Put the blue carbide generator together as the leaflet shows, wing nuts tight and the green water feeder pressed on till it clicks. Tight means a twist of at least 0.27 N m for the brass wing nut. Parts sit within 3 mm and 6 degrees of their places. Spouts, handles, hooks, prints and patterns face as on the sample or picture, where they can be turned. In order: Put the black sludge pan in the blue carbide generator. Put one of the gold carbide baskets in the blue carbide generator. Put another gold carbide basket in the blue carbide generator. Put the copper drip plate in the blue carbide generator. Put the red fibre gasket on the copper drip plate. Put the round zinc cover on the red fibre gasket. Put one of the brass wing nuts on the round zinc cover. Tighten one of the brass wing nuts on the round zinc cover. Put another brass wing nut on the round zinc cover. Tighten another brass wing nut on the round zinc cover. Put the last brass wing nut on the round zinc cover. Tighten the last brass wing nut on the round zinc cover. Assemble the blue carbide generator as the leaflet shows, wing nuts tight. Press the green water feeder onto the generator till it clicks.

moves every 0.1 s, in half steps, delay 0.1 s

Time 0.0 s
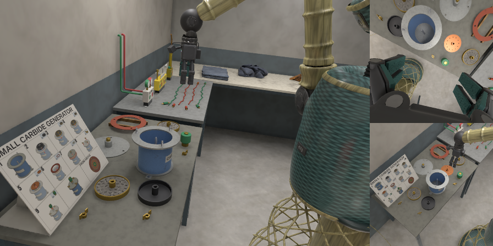C525 R506575513501600499495501600112e608454511

hold
R499500497
R497504494
R491512486503502499500e483504502
R487522477505504496500e471508507
R483530468505506496500e462512507
R479536459505506496500e455516508
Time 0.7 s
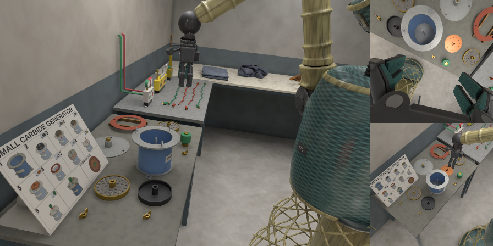C525 R503579508503600502498498600112e602456511

R479540450505508496500e447518510
R477546442506510497500e441522512
R473552436506510497500e433528514
R473554429505510498500e431534515
R474554422504512500500e430536517
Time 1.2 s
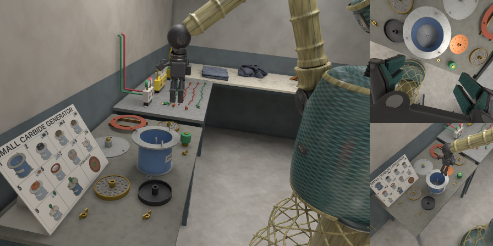C525 R497591494507599508506492599112e585463513

R475554419501512503500e429538519
R477552415500514504500e429542519
R479550416500514504500e431546518
R482546415497514505500e433548519
R484540416494516506500e438548519
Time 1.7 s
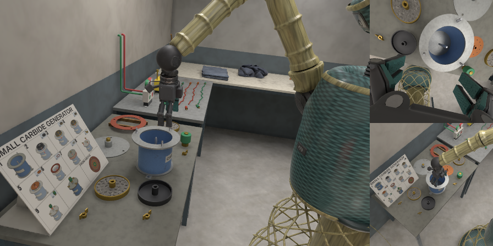C525 R491606471506599509519490598112e565475517

R485534422494516506500e443546517
R488528430493514505500e449544518
R491524436493514505500e457540518
R492518443493514505500e463536514
R493514453493512505500e470532513
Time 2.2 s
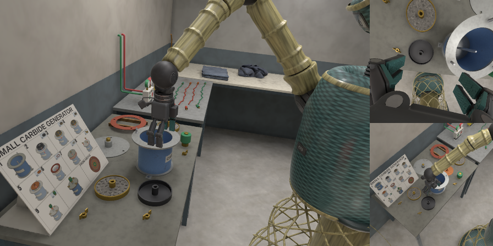C525 R487614451502600504534495594112e552487520

R495510463494508503500e478524511
R497506476495506502500e485518508
R499502486e492510507
Re497504505
hold
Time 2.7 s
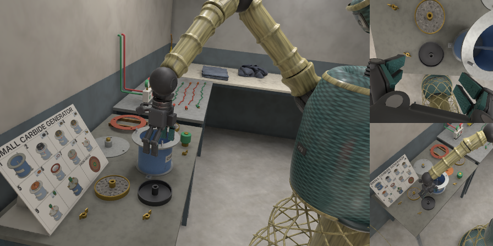C525 R486616443500600500539500592112e548491521

hold
R500488500
R500478500
R500492500
R499518502500500500460
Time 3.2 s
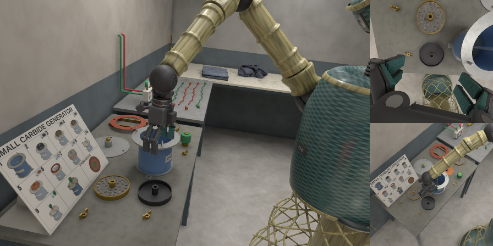C525 R486614443500600500539500592112e549490522

R496550503500500500460e480520491
R495574502500500500460e469530486
R497592501500502500460e462536477
R497594501499502502477e464538474
R500584500e468536476
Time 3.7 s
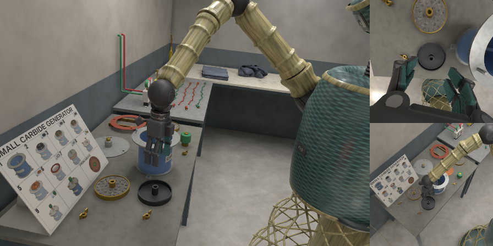C525 R485632444500600500540500592072e540498517

R500568500e473532479
R500548500e482522483
R501530498e488514489
R503514499e494506494
Re498502499
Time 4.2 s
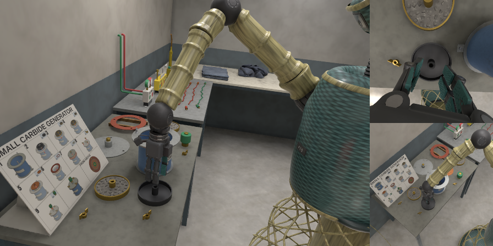C525 R485646444500600500540500592048e536504513

hold
hold
hold
R498512499
R498526499
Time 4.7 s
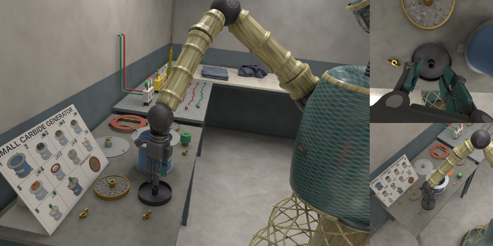C525 R485647444500600500540500592048e535504512

R498538499
R500540500
R500534500
R500522500e491514495
R500510500e496508500
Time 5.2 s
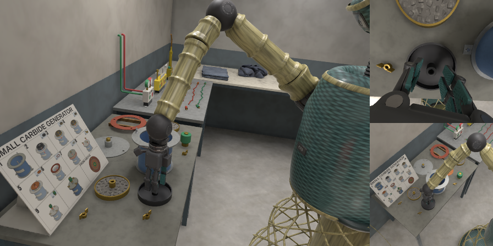C525 R485657444500600500540500592048e532509509

Re498502499
hold
R501500498502498501460
R500500500502498501460
R500498500500500500460
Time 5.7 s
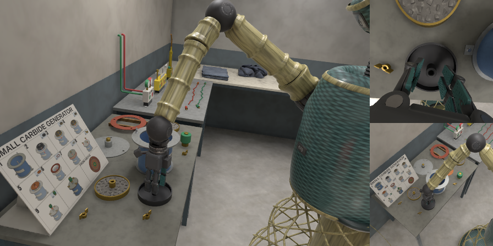C525 R485657444499600500539500592027e532509508

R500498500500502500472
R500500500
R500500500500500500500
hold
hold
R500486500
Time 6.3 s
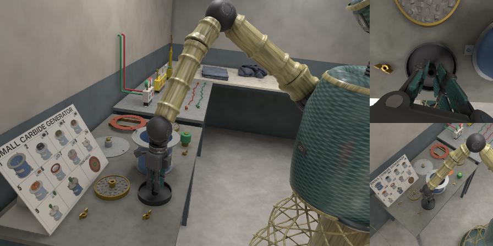C525 R485657444500600500540500592021e532509508

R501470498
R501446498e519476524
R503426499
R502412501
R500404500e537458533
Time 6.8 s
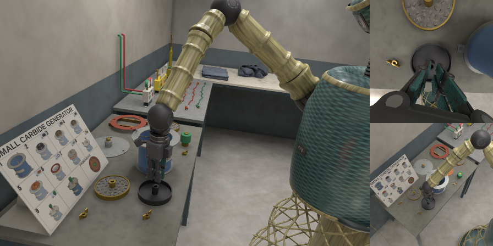C525 R485638444499600500540500592000e538501514

R501424498
R500466500
hold
hold
R500508500500500500540
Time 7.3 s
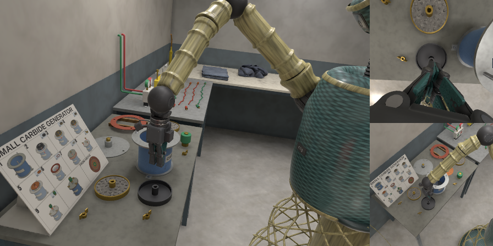C525 R485632444500600500540500592000e542497517

R502520501500500500540
R502538501500500500540
R500550500500500500536
R500550500e478528490
R500546500e478528490
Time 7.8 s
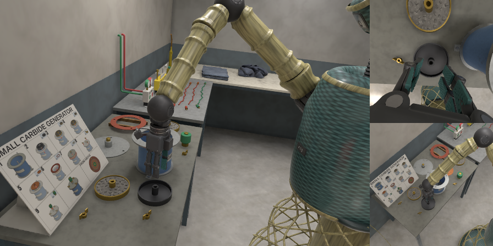C525 R485642444500600500540500592048e538502514

R500536500e485518490
R501524498500500500500e491510491
R503512499
hold
R500498500
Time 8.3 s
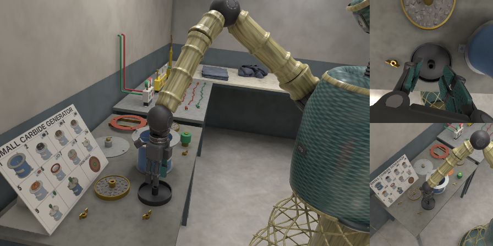C525 R485648444500600500540500592048e535505512

hold
hold
hold
R500512500
R500526500
R501538498
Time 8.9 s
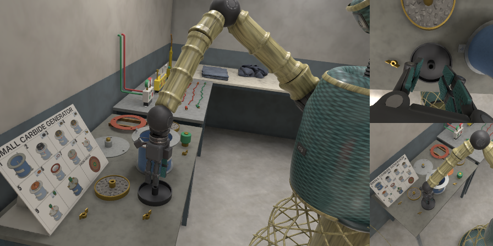C525 R485650444500600500540500592048e534506511

R501540498
R500532500
R500520500
R500510500
hold
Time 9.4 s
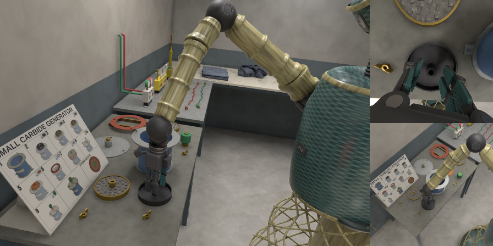C525 R485658444500600500540500592048e532510508

hold
R500500500500500500460
R500500500500500500460
R500500500500500500460
R501500498500500500473
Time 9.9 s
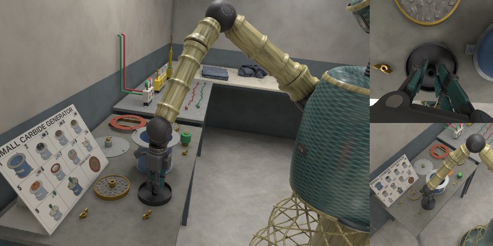C525 R485658444500600500540500592021e532510508

hold
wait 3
R500486500e503496515
R500470500e509488521
R500446500
R503426499
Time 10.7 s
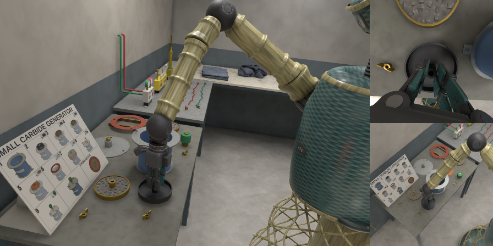C525 R485652444500600500540500592021e534507511

R503410499
R500400500e536458535
R500394500
R499396502
R498398508e540464535
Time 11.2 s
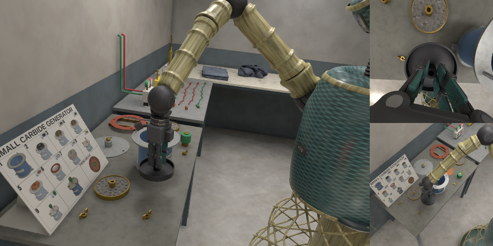C525 R485625444500600500540500592021e544494519

R499406520e538470543
R496420541
R494438558
R491458577e529492565
R489474592e527500576
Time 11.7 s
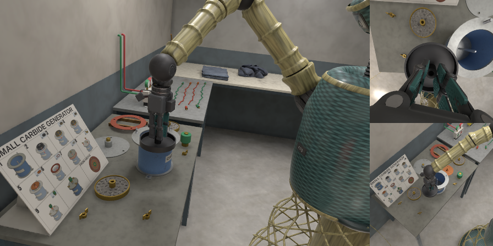C525 R483605460500600500540500592021e554488534

R491486602e526506575
R491494602e526508571
R490498595e524510565
R492504587e520512556
R493516569
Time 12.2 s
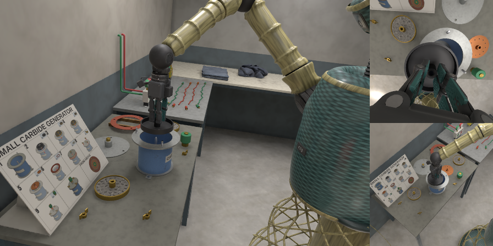C525 R481605484500600500540500592021e561491553

R494526549
R498528524
R500522509
R502512501
hold
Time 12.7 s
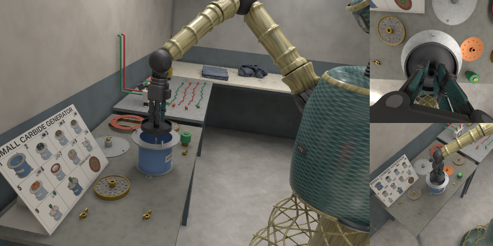C525 R480612491500600500540500592021e560493557

hold
R500496500
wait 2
R501510498
R501524498e487512502
R500530500
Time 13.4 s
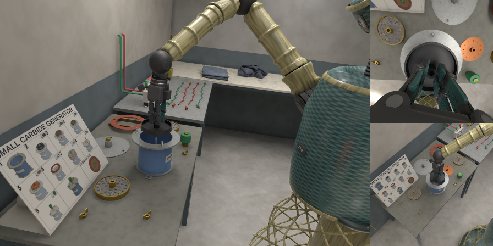C525 R480614491500600500540500592021e559494557

R502528501
R503526499500502500500
R501524498
R501524498
R500526500
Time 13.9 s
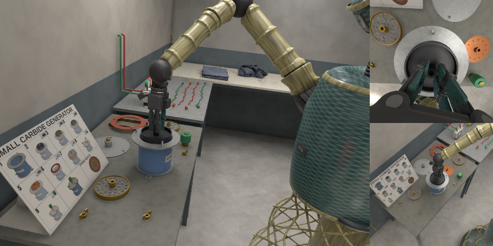C525 R480622491500600500541500591021e555497555

R500538500e481518497
R501552498e475524496
R501562498e471526491
R501568498e468528487
R500568500e469530486
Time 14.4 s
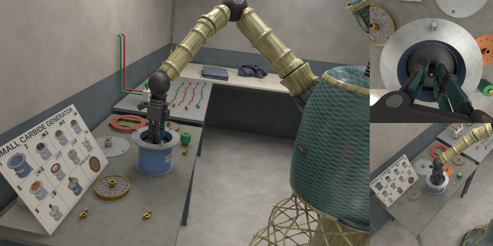C525 R480636491500600500541500591021e548503553

R500568500e469530486
R501554498e473526488
R501540498
R503526499
R500516500
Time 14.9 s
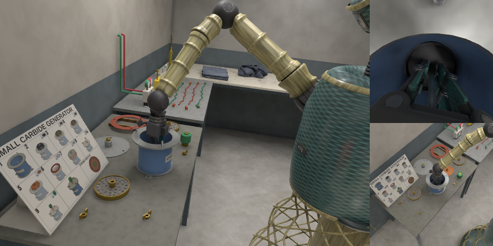C525 R480652491500600500541500591021e542509549

R500508500
hold
hold
hold
R501498498500500500515
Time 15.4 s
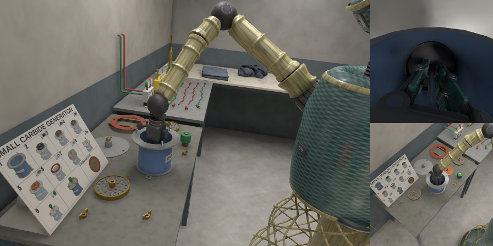C525 R480654491500600500541500591021e541510549

hold
hold
R502500501
hold
R500500500
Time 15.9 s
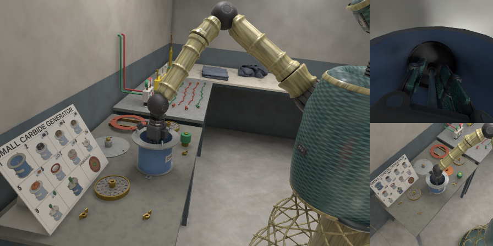C525 R480654491500600500541500591036e541510549

hold
hold
R500484500
R500466500
R501444498e525476516
R501426498e534470521
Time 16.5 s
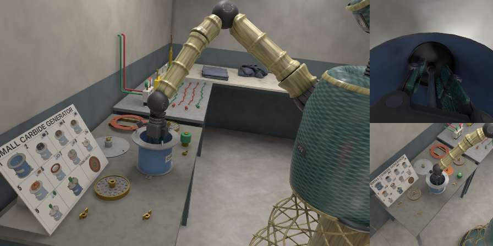C525 R480647491500600500541500591036e544507551

R500408500e543462521
R501396498e548458521
R500398496e543462516
R495406493e536468508
R486424483e521478495
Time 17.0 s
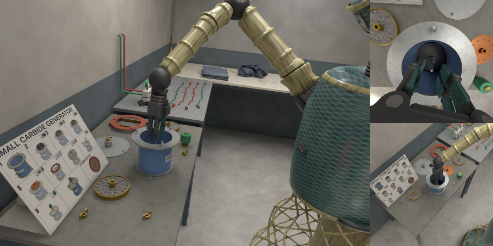C525 R480623491500600500541500591036e556496555

R477446472e502488483
R466472457
R455496444500500500512
R446520435
R442538426e436536434
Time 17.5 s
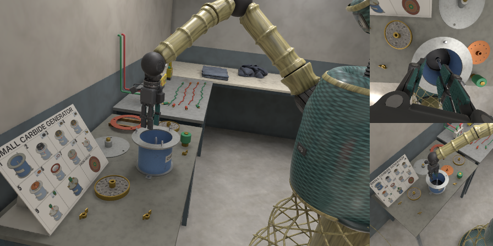C525 R471613480500600500541500591048e550497544

R439546424e435544431
R439550424e437548427
R441552423e441552428
R442554426e445556430
R446564432e447562433
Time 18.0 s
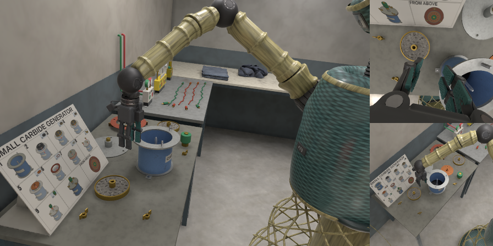C525 R455626458501600500541499591048e533511524

R453572443e453564440
R467576460
R479570475
R491552488
R497534496
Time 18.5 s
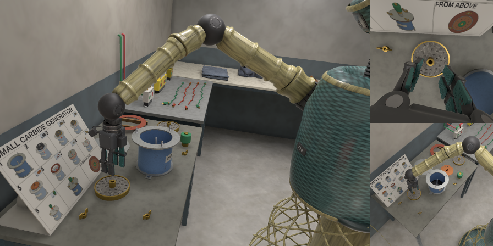C525 R445645446501600500541500591048e523525512

R500518500
hold
hold
hold
hold
R499512502
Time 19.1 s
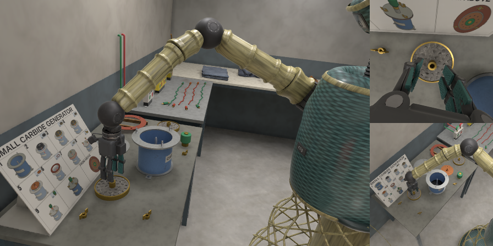C525 R445649446500600500541500591048e523526511

R498526504e491520504
R498538504
R499540502
R500532500
R501522498
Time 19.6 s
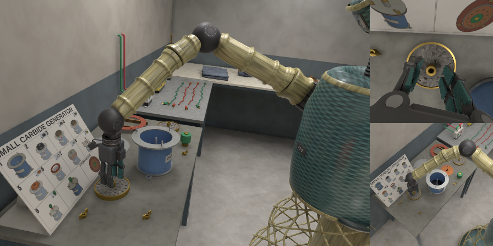C525 R444657447500600500541500591048e520532511

hold
hold
R500498500500500500460
R500500500500500500460
R500500500500500500460
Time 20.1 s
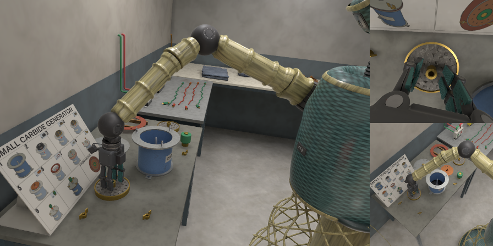C525 R444659447500600500541500591027e520533510

R502500501500500500472
hold
hold
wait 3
R500486500
R500470500
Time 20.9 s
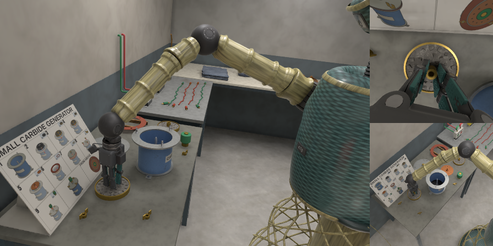C525 R445659447500600500541500591021e520532510

R501446498e512474511
R501426498e517464514
R503410504e523452517
R509402509e527446521
R517400518e534442530
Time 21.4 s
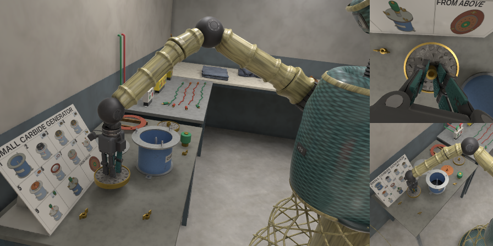C525 R445641448500600500541500591021e526521515

R525402529e539440537
R534412543e544440549
R542422552e548442555
R551436561e552446564
R558448570e554452568
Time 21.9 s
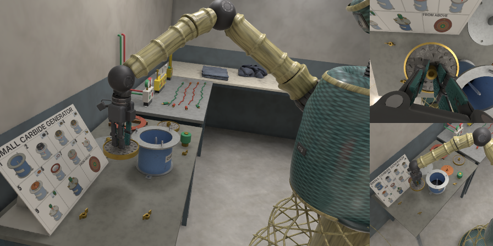C525 R455615460499600500541501591021e539504529

R561462576e557460571
R563472577e556466573
R565482578e556470573
R563488577e556476569
R554500568e546488559
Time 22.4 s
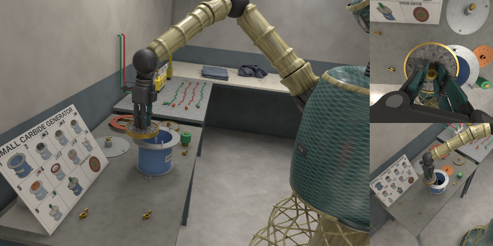C525 R471609480499600499541501591021e555494550

R543514555e533496545
R530532537e514504528
R520544522e497510514
R510540510e491510504
R504528502e489510499
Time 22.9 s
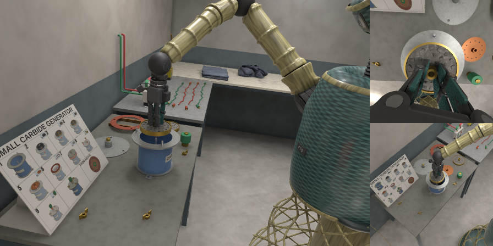C525 R480616491500600500541500591021e558495557

R502514501
hold
hold
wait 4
R499496497
hold
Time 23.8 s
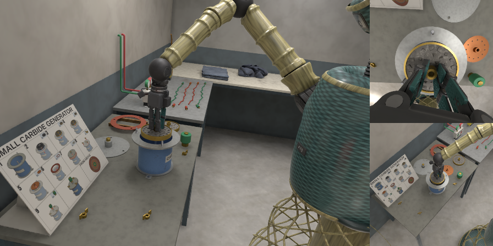C525 R480619491500600500541500591021e557496557

hold
hold
R503508499
R503518499
R501522498
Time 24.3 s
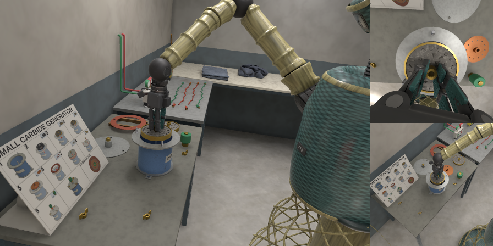C525 R480620491500600500541500591021e556497556

R501522498
R501526498
R500534500e484516496
R500546500e478520495
R500558500e473524490
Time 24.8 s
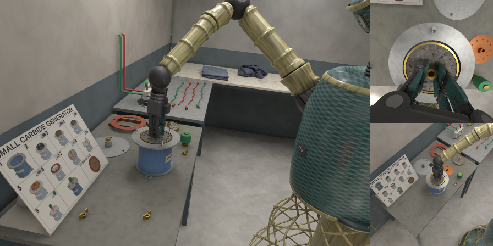C525 R480629491500600500541500591021e552500555

R501564498e471526487
R501560498e471526487
R500548500e476520489
R500536500e482516491
R501524498e489512494
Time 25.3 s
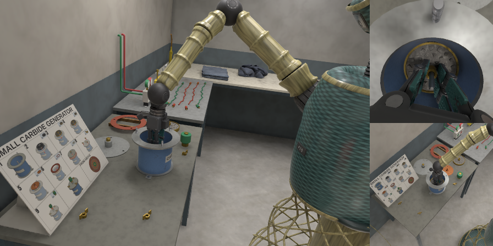C525 R480645491500600500541500591021e545507551

R501514498e493508496
R500506500e496504498
Re498500499
hold
hold
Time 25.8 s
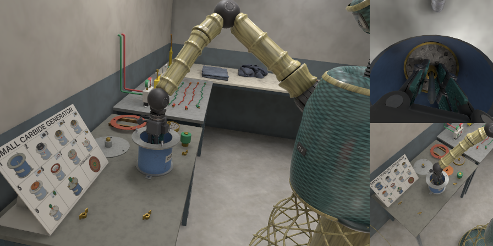C525 R480648491500600500541500591021e544508551

R501498498500500500515
hold
hold
hold
hold
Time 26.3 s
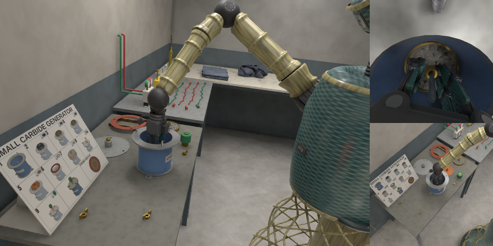C525 R480648491500600500541500591036e544507551

hold
R500486500
R500470500
R503448499e523480512
R503432499e532474517
R500416500e538468518
